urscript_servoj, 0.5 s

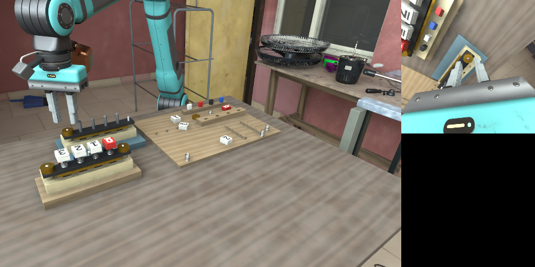R joints 64 17 84 0 79 169, 394 -693 105, 0 0 -100, -80 -60 0, 29. Camera 1017 -971 402, -55 69 -47, 77 64 5
servoj([1.1217, 0.3013, 1.4644, -0.0027, 1.3761, 2.9508])
rq_move(188)

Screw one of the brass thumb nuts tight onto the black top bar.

servoj([1.1206, 0.3016, 1.4620, -0.0049, 1.3783, 1.9722])
